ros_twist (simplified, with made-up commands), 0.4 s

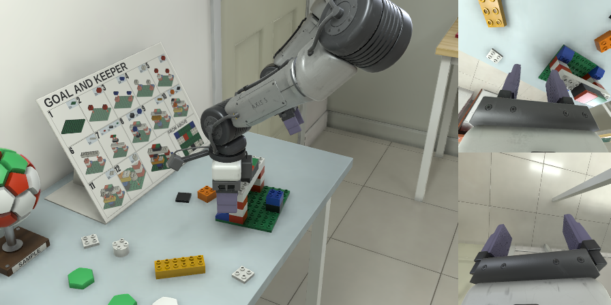R -101 -195 684, -37 36 -85, 37 90 22, 94. L 230 406 859, 0 0 -100, -23 -97 0, 48. Base. Camera 393 1302 1492, -16 -85 -50, -98 19 -1

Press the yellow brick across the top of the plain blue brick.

right_twist: {linear: {x: 0.000, y: 0.000, z: 0.000}, angular: {x: 0.00, y: 0.00, z: 0.00}}
right_gripper: {position: 0.094}
left_twist: {linear: {x: 0.172, y: 0.111, z: -0.069}, angular: {x: 0.01, y: 0.01, z: 0.32}}
left_gripper: {position: 0.048}
cmd_vel: {linear: {x: 0.000, y: 0.000}, angular: {z: 0.000}}
